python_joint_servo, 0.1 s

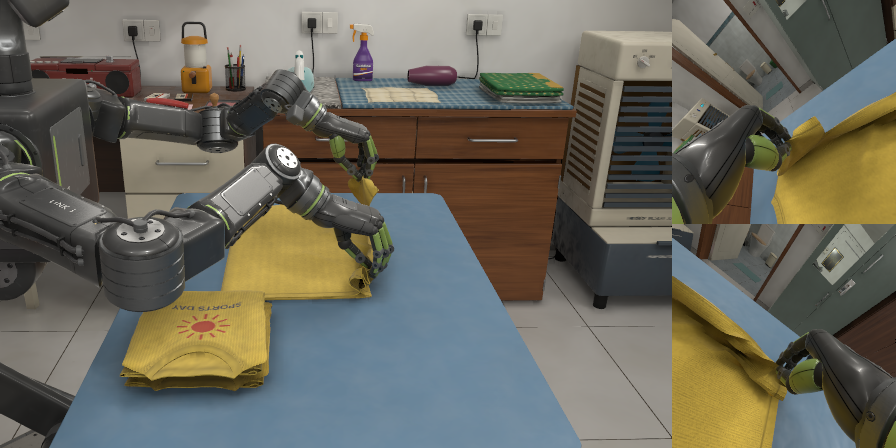R joints 81 38 -79 104 -143 75 -111, 591 -130 45, 24 0 -97, 97 0 24, 0, tips 18 48 121, 22 60 126, 5 56 125, -12 52 122, -27 54 109. L joints 70 35 -53 102 35 -86 49, 600 156 103, 25 1 -97, -97 1 -25, 0, tips 17 -48 120, 22 -60 125, 5 -55 123, -12 -54 122, -28 -55 109. Torso joints 241. Base. Camera 475 -1120 517, 6 93 -37, 100 -6 2
right.servo_j([1.407, 0.671, -1.386, 1.817, -2.492, 1.302, -1.943])
right.gripper.move(0.000)
right.move_thumb(0.018, 0.048, 0.121)
right.move_index(0.022, 0.060, 0.126)
right.move_middle(0.005, 0.056, 0.125)
right.move_ring(-0.012, 0.052, 0.122)
right.move_little(-0.027, 0.054, 0.109)
left.servo_j([1.219, 0.602, -0.925, 1.786, 0.616, -1.505, 0.863])
left.gripper.move(0.000)
left.move_thumb(0.017, -0.048, 0.120)
left.move_index(0.022, -0.060, 0.125)
left.move_middle(0.005, -0.055, 0.123)
left.move_ring(-0.012, -0.054, 0.122)
left.move_little(-0.028, -0.055, 0.109)
torso.move(0.241)
base.move(0.000, 0.000, 0.000)

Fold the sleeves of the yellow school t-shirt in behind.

right.servo_j([1.415, 0.683, -1.380, 1.848, -2.498, 1.315, -1.931])
right.move_thumb(0.019, 0.067, 0.110)
right.move_index(0.020, 0.040, 0.118)
right.move_middle(0.005, 0.048, 0.121)
left.servo_j([1.234, 0.607, -0.916, 1.815, 0.617, -1.529, 0.868])
left.move_thumb(0.019, -0.067, 0.110)
left.move_index(0.020, -0.042, 0.118)
left.move_middle(0.005, -0.050, 0.121)
